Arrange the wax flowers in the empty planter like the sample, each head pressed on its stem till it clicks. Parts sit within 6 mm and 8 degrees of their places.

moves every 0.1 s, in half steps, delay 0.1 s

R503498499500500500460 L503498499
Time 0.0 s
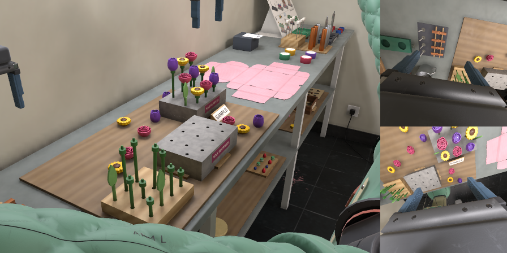C528 R512554516500600500557500582110e635521537 L404576406500600500557500582110e445541288

R500500491500502500460
R497506479500508500460
R492514456500516500500
R486522431500526500500e468480487
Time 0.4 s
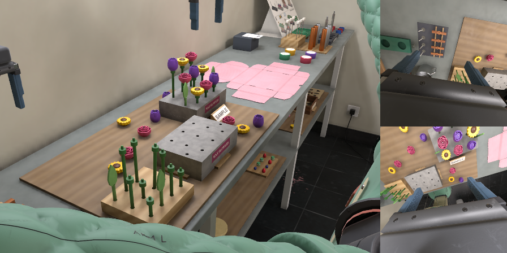C528 R512555513500600500560500580110e635521537 L404576406500600500557500582110e445541288

R483528415500532500460e461470479
R478530406500536500460e456466477
R477532403499538502464e450468474
R478532401499538502500e446466470
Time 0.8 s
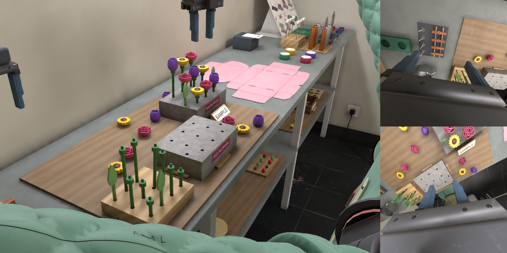C528 R507561495501600500577499564032e630515533 L404576406500600500557500582110e445541288

R480530402500536500500e444464465
R481526405500536500500e442462464
R479528404499538502500e439462460
R479528404499538502500e437462455
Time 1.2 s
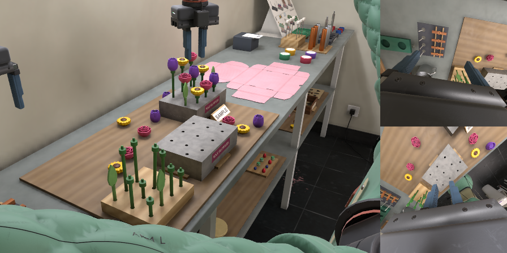C528 R502569472500600501593499538028e618504523 L404576406500600500557500582110e445541288

R478528406499536502500e434464451
R479530404497538501500e433464446
R481528405497538501500e433464444
R480530402500538500500e430464438
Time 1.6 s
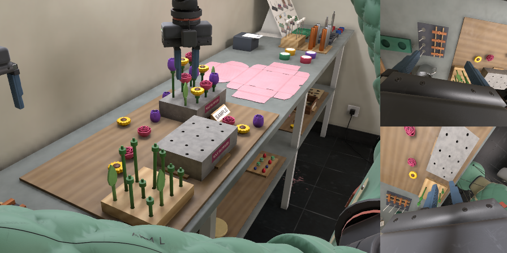C528 R498575455500600500599500515028e610497514 L404576406500600500557500582110e445541288

R479530404500536500500e428466433
R479532404499536502500e428468428
R481532405499538502500e431470426
R481536405499538502500e427474419
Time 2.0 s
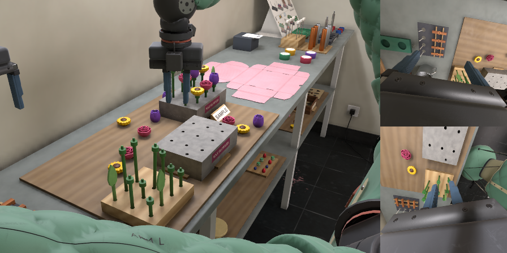C528 R493582435500600500599500488028e598489499 L403576406500600500557500582110e445541288

R480538407499536502500e427480419
R478544406499536502500e424482413
R482544416498532499500e429488420
R486546427498528499500
